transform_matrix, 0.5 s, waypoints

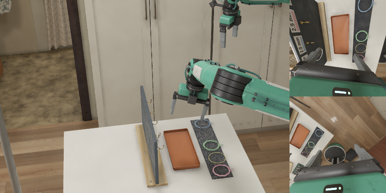R 681 -198 1202, 0 0 -100, 0 -100 0, 110. L 669 198 1052, 19 9 -98, -87 -44 -22, 110. Camera -79 1574 2133, 48 -70 -54, -84 -54 -4
right matrix: 1.000 0.000 -0.003 0.681 0.000 -1.000 0.000 -0.198 -0.003 0.000 -1.000 1.202; gripper: 0.110
left matrix: 0.446 -0.873 0.195 0.669 -0.895 -0.437 0.094 0.198 0.003 -0.216 -0.976 1.052; gripper: 0.110

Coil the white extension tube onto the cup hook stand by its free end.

right matrix: 1.000 0.000 -0.001 0.681 0.000 -1.000 -0.001 -0.197 -0.001 0.001 -1.000 1.203
left matrix: 0.446 -0.875 0.190 0.670 -0.895 -0.437 0.090 0.199 0.004 -0.210 -0.978 1.052
